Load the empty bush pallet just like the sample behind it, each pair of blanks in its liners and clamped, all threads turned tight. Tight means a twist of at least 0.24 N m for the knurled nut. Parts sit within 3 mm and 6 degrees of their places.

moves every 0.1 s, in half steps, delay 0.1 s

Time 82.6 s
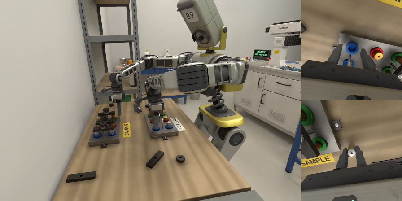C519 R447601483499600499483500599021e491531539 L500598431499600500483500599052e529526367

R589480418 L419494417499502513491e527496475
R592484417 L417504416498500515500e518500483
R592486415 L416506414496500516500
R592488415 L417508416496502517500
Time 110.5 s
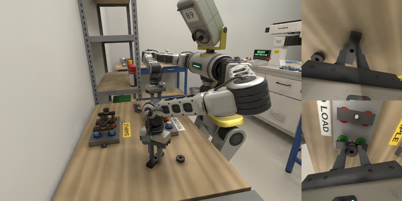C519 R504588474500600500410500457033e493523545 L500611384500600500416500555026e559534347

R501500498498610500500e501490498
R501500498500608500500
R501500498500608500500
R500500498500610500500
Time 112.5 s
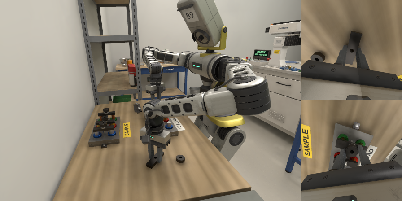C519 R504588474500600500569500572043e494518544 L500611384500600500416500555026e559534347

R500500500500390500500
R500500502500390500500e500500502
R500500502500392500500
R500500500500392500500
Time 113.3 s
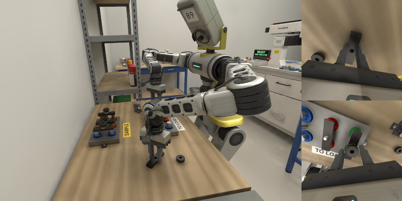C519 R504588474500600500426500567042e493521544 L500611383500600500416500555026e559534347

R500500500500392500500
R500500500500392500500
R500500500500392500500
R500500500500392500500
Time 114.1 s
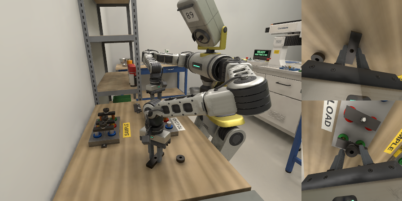C519 R504588474500600500435500424042e493523545 L500611383500600500416500555026e559534347

R498500500500392500500e501500496
R498500500500392500500
R500500500500392500500
R500500500500392500500
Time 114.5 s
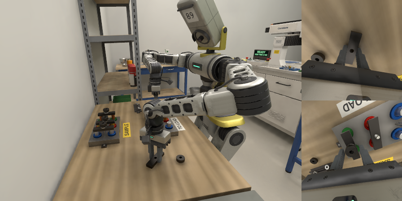C519 R504588474500600500510499401042e493524545 L500611384500600500416500555026e559534347

R500500500500406500460
R500500500500480500460e500496500
R501500498500560500467
R501500498500600500500
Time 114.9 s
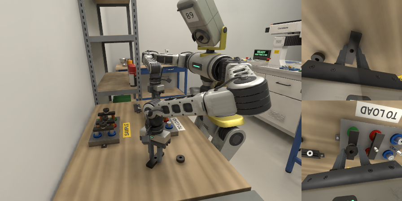C519 R504588474500600500545500411033e493524545 L500611384500600500416500555026e559534347

R502500500500610500500
R501500498500610500500
R501500498500610500500e500492500
R501500498500608500500
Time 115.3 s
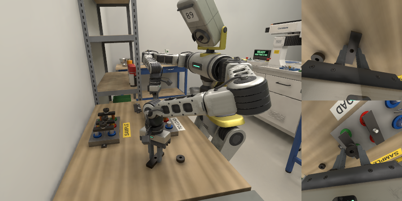C519 R504588474500600500468500405033e493524545 L500611384500600500416500555026e559534347

R501500498500608500500
R501500498500610500500
R501500498500610500500e500490500
R501500498500608500500
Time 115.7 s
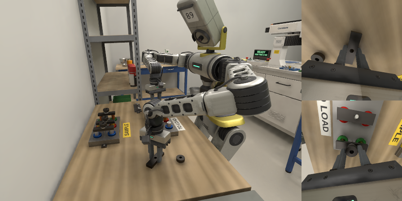C519 R504588474500600500410500457033e493523545 L500611384500600500416500555026e559534347

R501500498500608500500
R501500498498608500500
R501500498498610500500
R501500498500610500500e500492500
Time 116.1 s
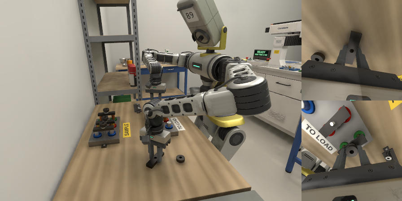C519 R504588474500600500406500534033e493522544 L500611384500600500416500555026e559534347

R500500498500608500500
R500500498500608500500
R500500498500608500500
R500500498500608500500e501490496
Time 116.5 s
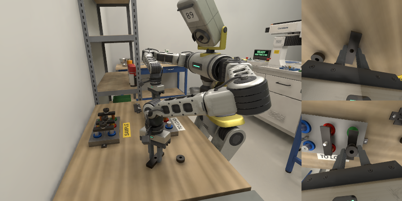C519 R504588474500600500460500591033e493521544 L500611384500600500416500555026e559534347

R500500498500608500500
R500500498500610500500
R500500498500610500500
R500500498500608500500
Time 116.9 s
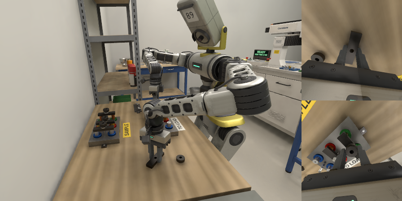C519 R504588474500600500538500593033e493519544 L500611384500600500416500555026e559534347

R500500498500600500500e501488498
R500500498500564500500
R500500498500524500500
hold
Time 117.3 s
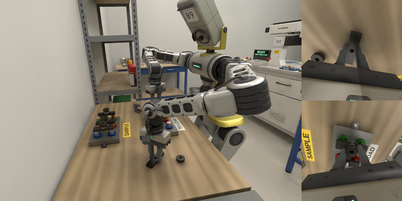C519 R504588474500600500582500557033e494518544 L500611384500600500416500555026e559534347

hold
R500500498500456500510
R500500498500410500509
R500500500500392500500
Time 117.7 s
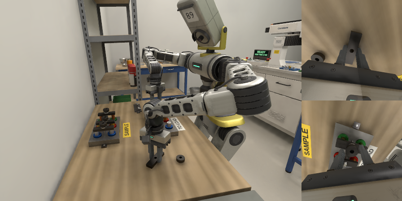C519 R504588474500600500569500572043e494518544 L500611384500600500416500555026e559534347

R500500502500392500500
R500500502500392500500
R500500500500392500500e500502500
R500500500500392500500
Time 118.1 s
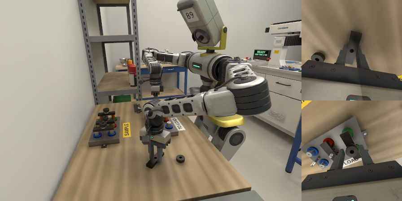C519 R504588474500600500496500600042e493520544 L500611383500600500416500555026e559534347

R500500500500392500500
R500500500500392500500
R500500500500392500500e500502498
R500500500500392500500
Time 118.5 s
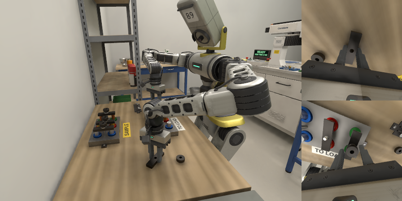C519 R504588474500600500426500567042e493521544 L500611383500600500416500555026e559534347

R500500500500392500500
R500502500500392500500
R500500500500392500500
R500500500500392500500e500502500
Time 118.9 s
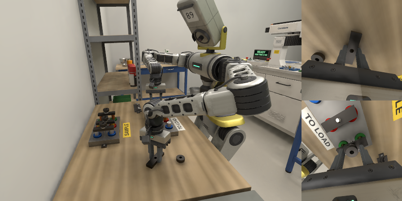C519 R504589474500600500400500493042e493522544 L500611383500600500416500555026e559534347

R500500500500392500500
R500500500500392500500
R500500500500392500500
R500500500500392500500e500498502
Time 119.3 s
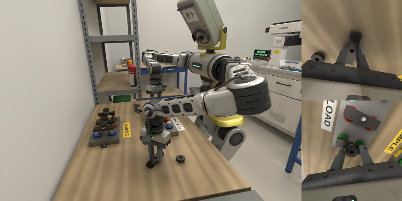C519 R504588474500600500435500424042e493523545 L500611383500600500416500555026e559534347

R500500500500392500500
R500500500500392500500
R500500500500392500500
R500500500500392500500
